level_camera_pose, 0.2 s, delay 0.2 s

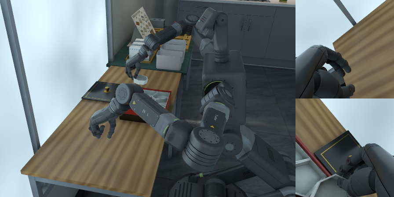R -66 660 1430, 1 100 1, -99 1 -10, 0, tips 15 39 124, 24 51 126, 7 53 125, -10 43 56, -22 42 51. L -148 631 849, 0 100 0, 98 0 -21, 23, tips 16 -28 125, 24 -66 125, 6 -66 125, -10 -41 66, -21 -39 59. Base. Camera 797, 1 49 87, 100 -2 0
R484665608501600501401501490000t500500500i500500500m500500500r500500500l500500500 L463658462500600500598500479023t500500500i500500500m500500500r500500500l500500500 B500500500

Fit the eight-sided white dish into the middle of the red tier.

R491668583504600500401504513000t502516495i498493497m499494497r500499501 Lm500501500l499500499
